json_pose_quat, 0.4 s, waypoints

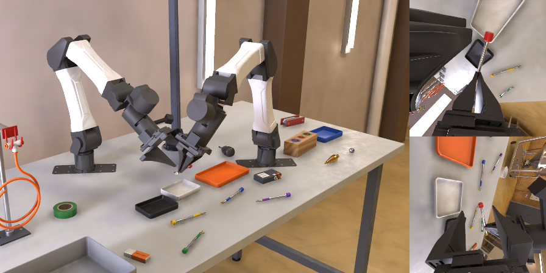R 257 -9 114, 41 63 -66, 19 64 74, 60. L 342 -11 114, 8 -55 -83, 48 76 -45, 5. Camera 1621 -129 676, -93 13 -34, 13 99 2
{"right": {"position": [0.257, -0.009, 0.114], "rotation": [0.152, 0.173, 0.894, 0.385], "gripper": 0.060}, "left": {"position": [0.342, -0.011, 0.114], "rotation": [0.109, 0.227, 0.930, -0.266], "gripper": 0.005}}

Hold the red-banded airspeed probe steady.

{"right": {"position": [0.257, -0.009, 0.108], "rotation": [0.151, 0.173, 0.895, 0.383], "gripper": 0.038}, "left": {"rotation": [0.109, 0.228, 0.930, -0.266], "gripper": 0.000}}
